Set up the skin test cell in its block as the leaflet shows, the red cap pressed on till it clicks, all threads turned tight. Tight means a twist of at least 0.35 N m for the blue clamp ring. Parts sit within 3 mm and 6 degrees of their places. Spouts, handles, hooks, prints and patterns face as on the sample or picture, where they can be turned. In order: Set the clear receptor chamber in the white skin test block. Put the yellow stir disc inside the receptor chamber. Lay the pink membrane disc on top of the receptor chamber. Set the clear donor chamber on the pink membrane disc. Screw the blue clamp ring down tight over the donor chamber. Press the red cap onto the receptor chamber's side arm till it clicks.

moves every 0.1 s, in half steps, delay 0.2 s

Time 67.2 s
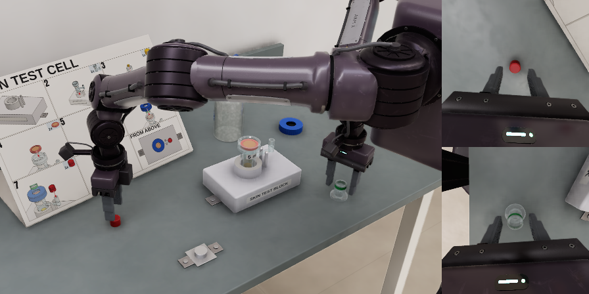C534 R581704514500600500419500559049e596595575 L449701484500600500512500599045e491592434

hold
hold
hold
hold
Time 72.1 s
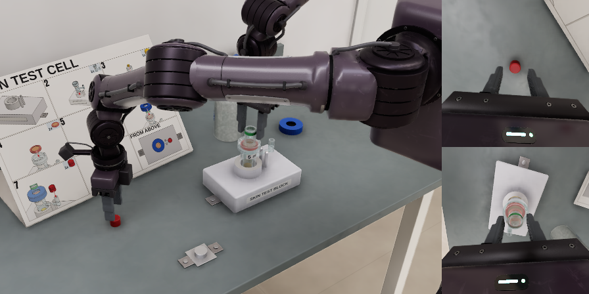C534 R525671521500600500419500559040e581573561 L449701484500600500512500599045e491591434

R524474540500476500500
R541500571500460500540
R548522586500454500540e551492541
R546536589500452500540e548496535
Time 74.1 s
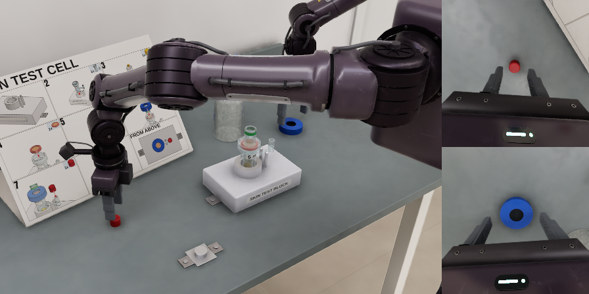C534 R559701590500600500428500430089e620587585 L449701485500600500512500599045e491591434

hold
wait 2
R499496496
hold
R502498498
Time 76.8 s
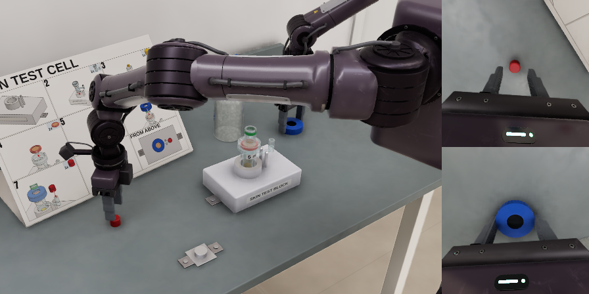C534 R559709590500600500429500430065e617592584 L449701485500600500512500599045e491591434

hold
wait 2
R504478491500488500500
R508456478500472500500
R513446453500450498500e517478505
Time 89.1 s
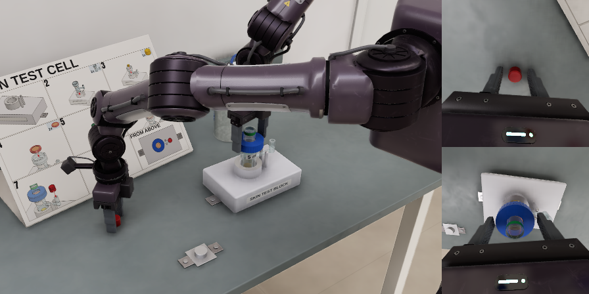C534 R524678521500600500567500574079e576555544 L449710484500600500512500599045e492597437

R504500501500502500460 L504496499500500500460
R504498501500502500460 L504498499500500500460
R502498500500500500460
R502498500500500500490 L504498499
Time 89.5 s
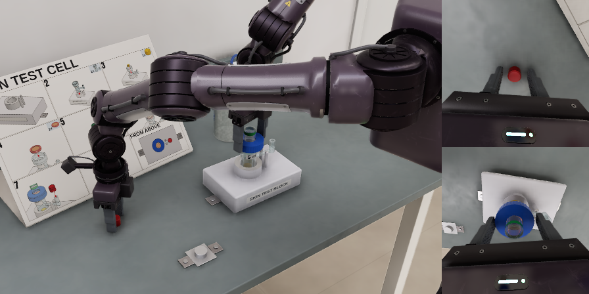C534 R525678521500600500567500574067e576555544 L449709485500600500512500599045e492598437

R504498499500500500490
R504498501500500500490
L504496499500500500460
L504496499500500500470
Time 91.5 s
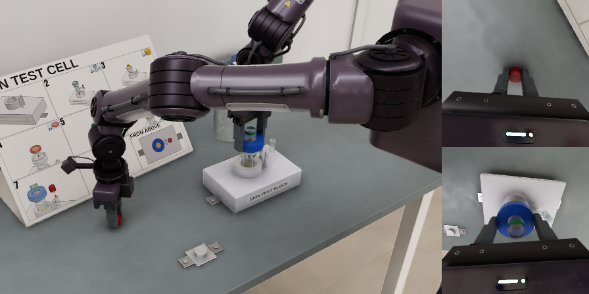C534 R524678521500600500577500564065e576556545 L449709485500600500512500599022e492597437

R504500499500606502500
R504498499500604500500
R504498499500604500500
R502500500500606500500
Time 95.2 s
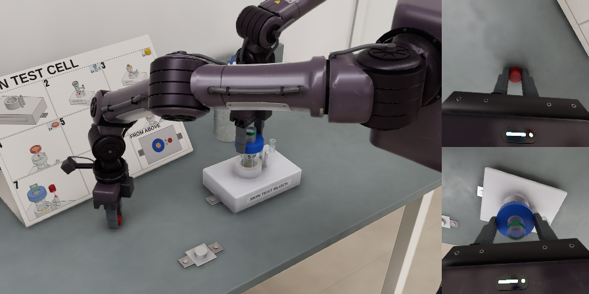C534 R524679521500600500556500583065e580585562 L449709485500600500512500599022e492597437

hold
R504500501500498500500
R504500501500484500500
R504500499500466500500
R504498499500436500500e497484496
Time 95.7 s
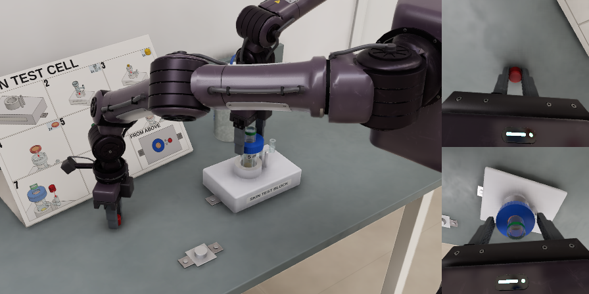C534 R524679521500600500556500583078e580585562 L449709485500600500512500599022e492597437

R504498499500408500500
R502498502500396500500e494470489
R502498502500394500500
R504498499500394500500e493472487
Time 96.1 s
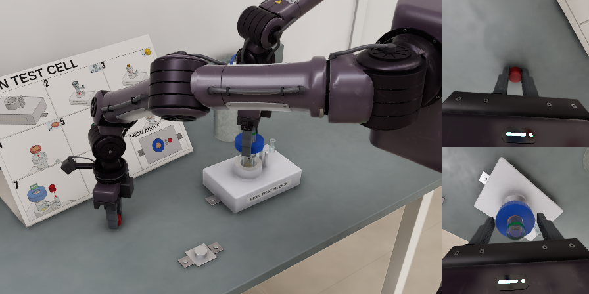C534 R525679521500600500512500599078e580581562 L449709485500600500512500599022e492597437

R504500499500396500500
R502498500500396500500e492468481
R504498501500396500500
R504498501500394500500
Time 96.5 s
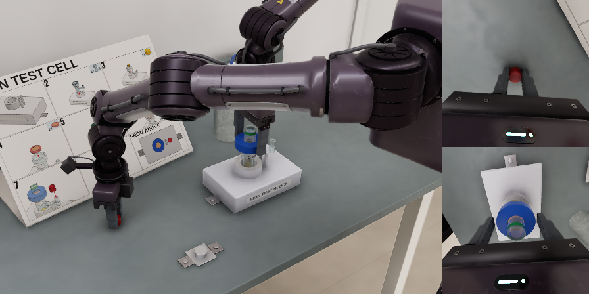C534 R525679521500600500437500577078e579575559 L449709485500600500512500599022e492597437

R504498499500394500500e494470479
R502498500500396500500
R502498500500402500500
R504498499498440500500
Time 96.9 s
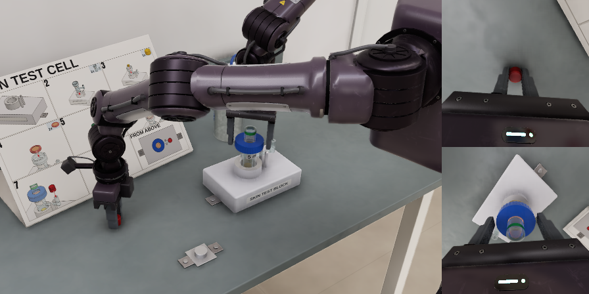C534 R525679521500600500400500508078e578567555 L449709485500600500512500599022e492597437

R504498501498480502500e496492491
hold
R504498501500500500460
R504500499500500500460
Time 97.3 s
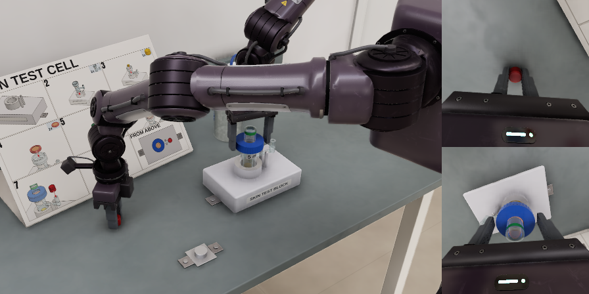C534 R524679521500600500408500461078e577563552 L449709484500600500512500599022e492597437

R502500500500502500460
hold
R504498499500500500500
R504498499500500500460
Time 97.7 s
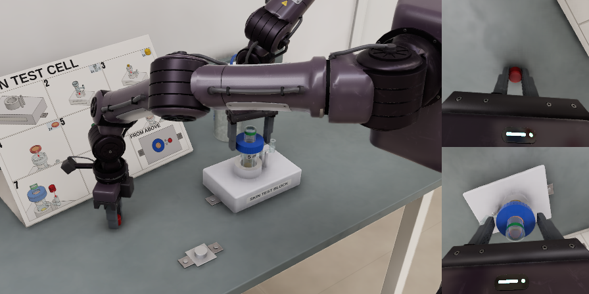C534 R524679521500600500408500462077e577563552 L449709485500600500512500599022e492597437

R504498499500500500490
R504498499500500500490
R504498499500500500490
hold
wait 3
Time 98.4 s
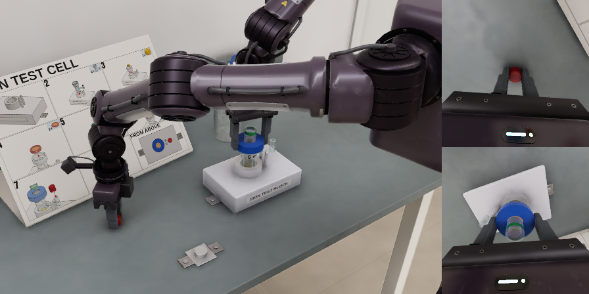C534 R525679521500600500408500462066e577563551 L449709485500600500512500599022e492597437

hold
R504498501500532500500
R504498501500566500500
R504498499500576500500
R504498499500576500500
R504498499500580500500
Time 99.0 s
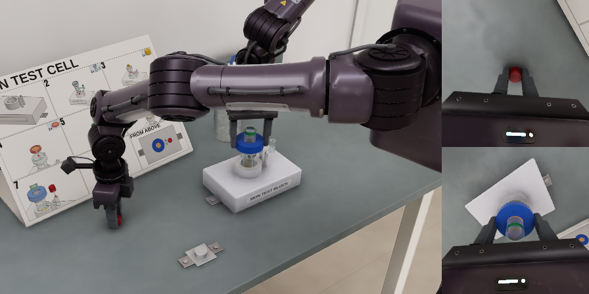C534 R524679521500600500400500492066e577565553 L449709485500600500512500599022e492597437

R504498499500580502500e502522512
R504498499500474502500
hold
R502498502502482502500
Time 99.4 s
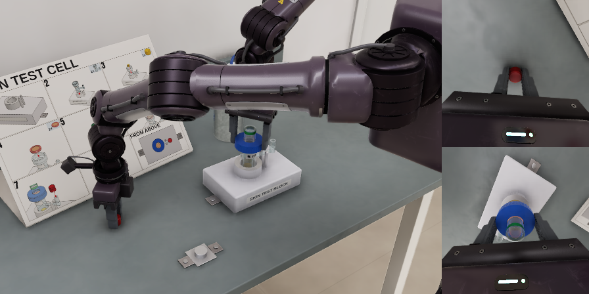C534 R524679521501600499406501534066e578570557 L449709485501600500512500599022e492597437

R500498502500494500490
R500498502498494498490
R500498502500494500516
hold
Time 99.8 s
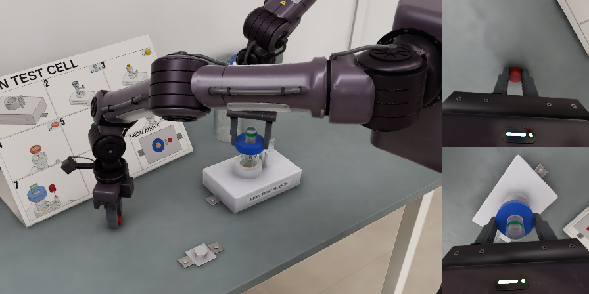C534 R525679521500600500401500517065e578568556 L449709485500600500512500599022e492597437

hold
hold
hold
hold
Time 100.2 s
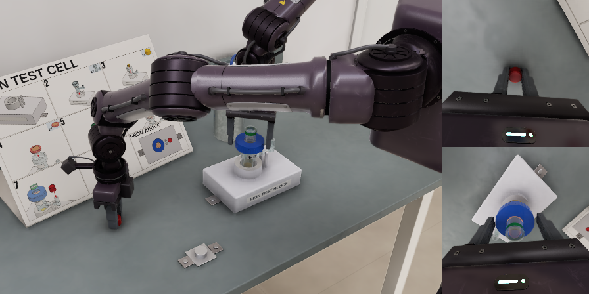C534 R524679521500600500401500515081e578568555 L449709484500600500512500599022e492598437

R506488499498500500500 L506486501500504500500
R504466499 L507464503500512500500
R511446512 L513444512500522500500e499474496
R527440535 L523430532500536500500e500470508
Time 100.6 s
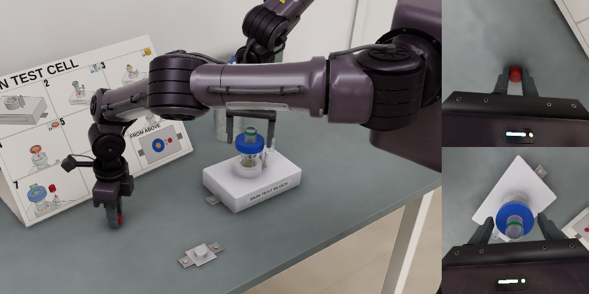C534 R524678521500600500401500515081e578568556 L449709485501600500513500599022e492597437

R540450559 L535428552500546500500
R552474579 L546436570500550500500
R559490590 L550450580498548500500
R555496593e563490539 L551462584498548500500
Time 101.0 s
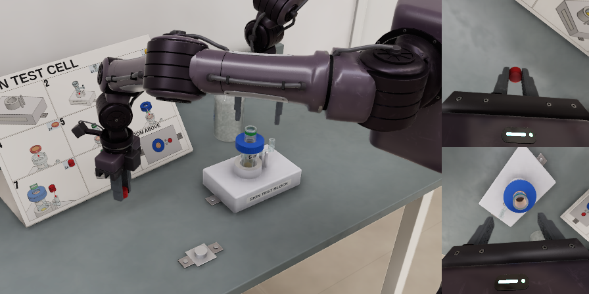C534 R530666530500600500401500515081e587560562 L454693493500600501542499591022e491589437

R551496592e563500539 L553468581500550500500
R545496593e563518543 L557470581502550500500
R539496596e559532541 L560472576502548500500
R534496599e549530531 L567472572500548500500
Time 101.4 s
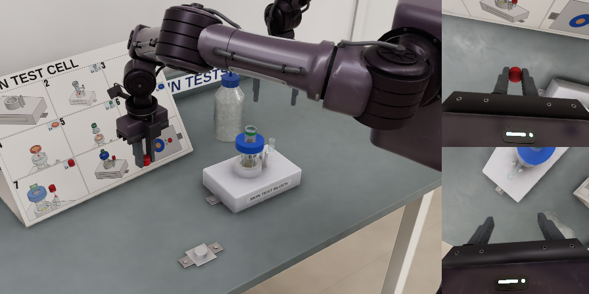C534 R542665552500600499401500515081e602558572 L466685512500600500573500568022e494583449

R526496603e539528523 L576472565500548500500
R519498604e525524515 L584472553502548500500
R512496602 L589470539502548500500
R509494598 L593470525500550500500
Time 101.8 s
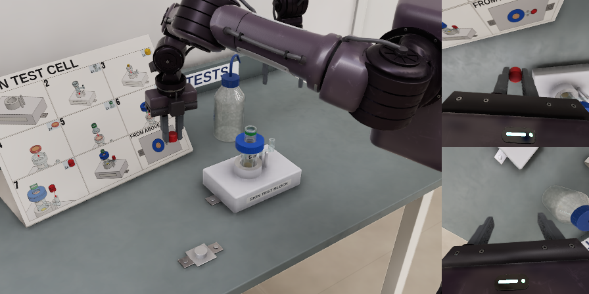C534 R548665574500600499401500515081e616564580 L481679528500600500593500536022e501579461

R507494586 L596472512500550500500
R505496564e490514502 L598474503500548500500
R503498536e488518502 L601474496500548498500
R503498514e488512500 L602476490500548498500
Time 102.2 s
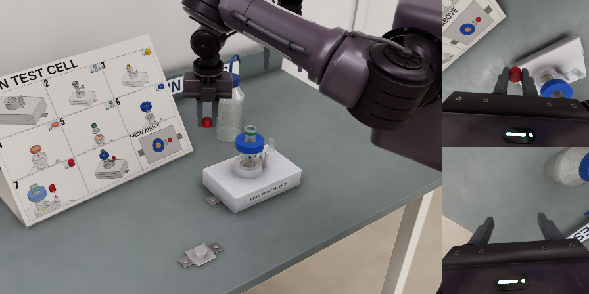C534 R550664596500600499401500515081e618566581 L502673534500600500600500499022e504572465

L601484484500548500500
L601494484500550500500
L593512488500548500500
L578536491500544498500
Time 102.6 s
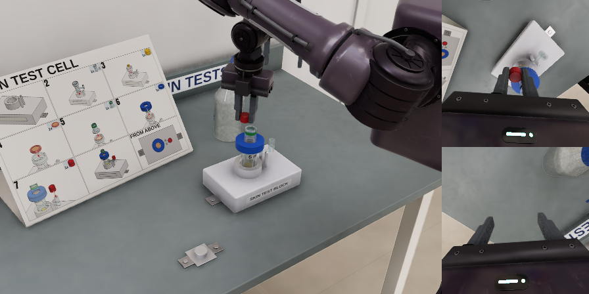C534 R550664599500600499401500515081e618568582 L525669533500600500592500462022e508565467

L553548492500536498500
L524542495502526500500e515518524
L505526497502514500500e509508513
L501510496
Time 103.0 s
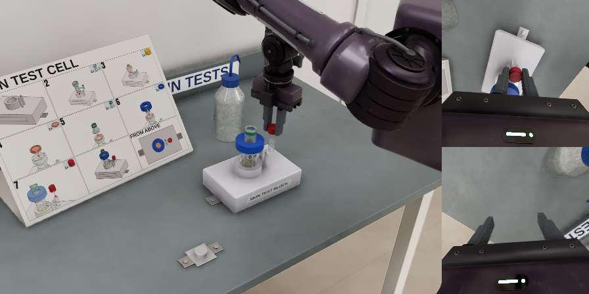C534 R550664599500600499401500515081e618568582 L539677531500600500576500435022e512567473

L501502494500502500500
L499498496
hold
hold
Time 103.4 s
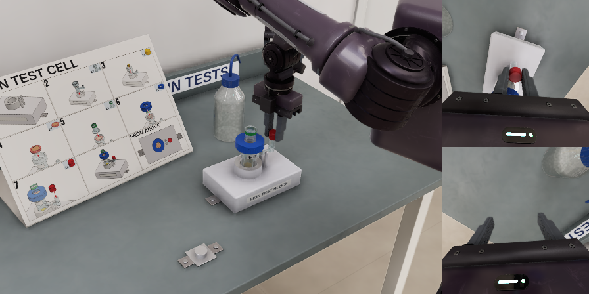C534 R550664599500600499401500515081e618568582 L540679531500600500573500431022e513568474

hold
R499498494 L497500495
R496498493
hold
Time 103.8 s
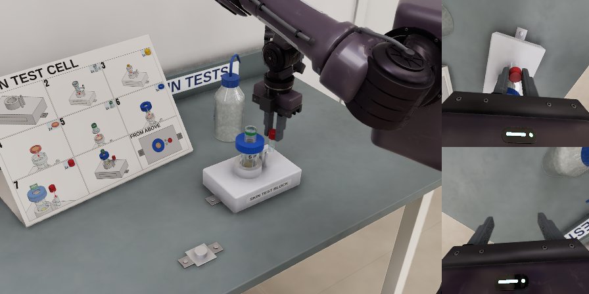C534 R550664599500600499401500515081e618568582 L539679531500600500573500432022e513568474

R501498496
hold
hold
hold
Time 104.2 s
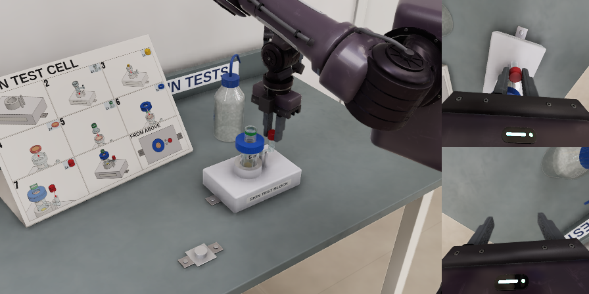C534 R549664599500600499401500515081e618568582 L539679531500600500573500432022e513568474

L500502500
L500506502
L502508502
L502510500
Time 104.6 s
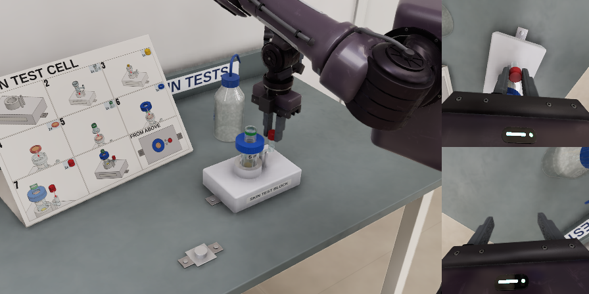C534 R549664599500600499401500515081e618568582 L539680532500600500573500432022e513568474

L502512498
L499510494
L496506493
L497504495
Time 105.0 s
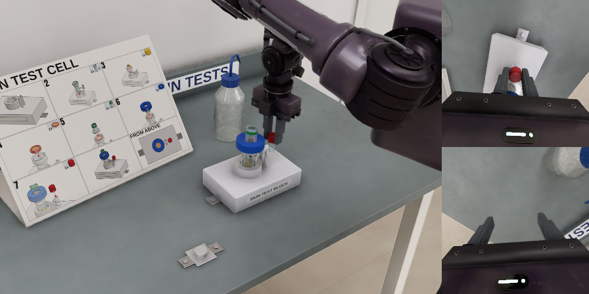C534 R549664599500600499401500515081e618568582 L539682532500600500573500432022e514570475

hold
hold
L496500493
L489504488498500502500
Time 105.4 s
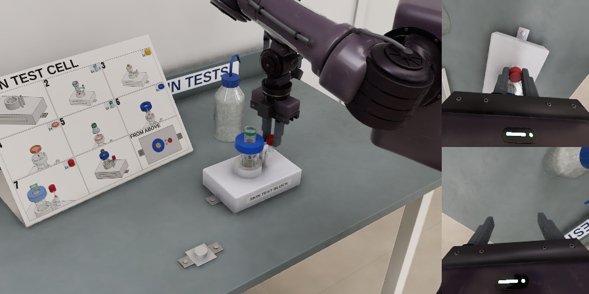C534 R549664599500600499401500515081e618568582 L539684532500600500573500432022e513570475

L487506486
L485508485496498503500
L483508485
hold
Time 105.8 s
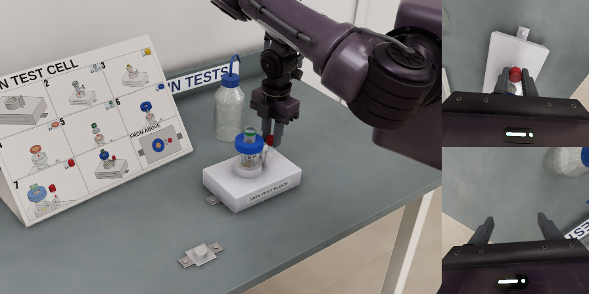C534 R550664599500600499401500515081e618568582 L538684531500600500573500431022e513570475

hold
L480512483497500505500
L478516480
L473518477495498507500
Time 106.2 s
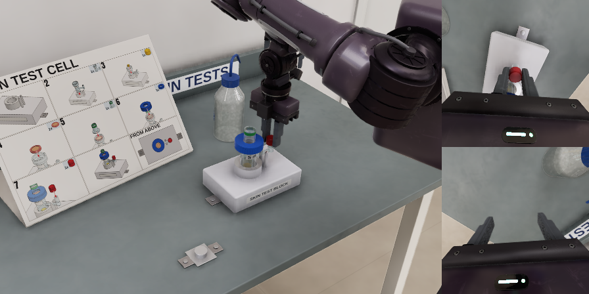C534 R550664599500600499401500515081e617568582 L538684531501600500573499431022e513570474

L471522475
L470522473
hold
hold
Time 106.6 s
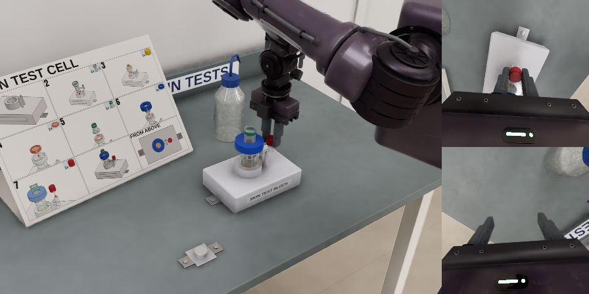C534 R551664599500600499401500515081e617568581 L538684531501600501572500431022e512570474

L480516480
L489510486495498505500
L498504492496498503500
L503500495498498500515
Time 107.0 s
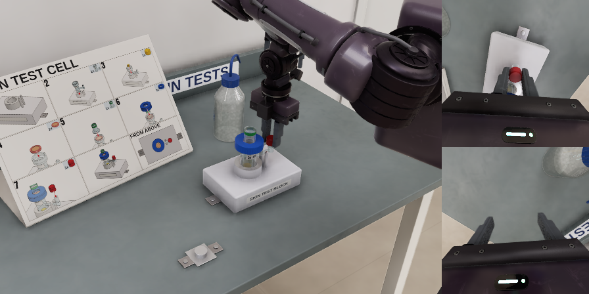C534 R550664599500600499401500515081e617568581 L538684531501600501573500431022e512570474

L505498497
L503500495500500502500
L503500495
L504498497
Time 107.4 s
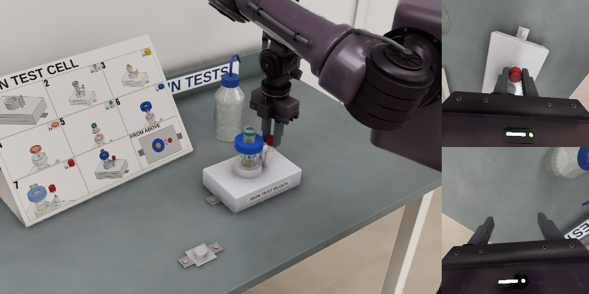C534 R549664598500600499401500514081e617568581 L538684531501600500573499432026e513571475

hold
L500496498
L500478498
L504456497
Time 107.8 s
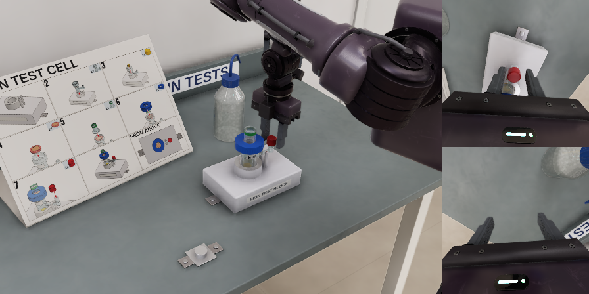C534 R550664599500600499401500515081e618568582 L539684531500600500573500432037e513571475

L521436494
L541424492500500500523
L556424493
L560434494
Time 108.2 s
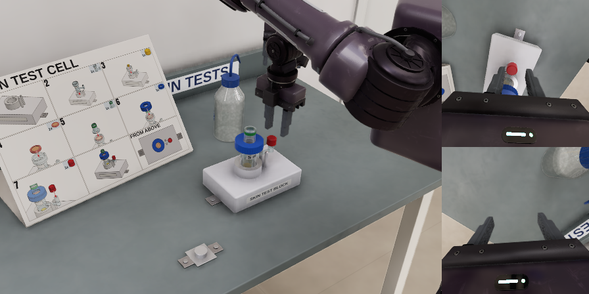C534 R549664599500600499401500515081e618568582 L542673531500600501573500432037e513565473

L550450494
L534468495
L516484497
hold
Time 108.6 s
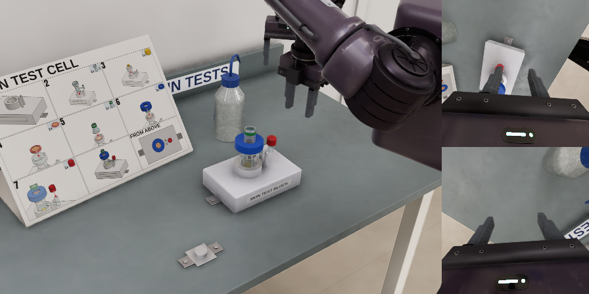C534 R550664599500600499401500515081e618568582 L554660531500600501573500432054e517558473

hold
L501500496
hold
hold
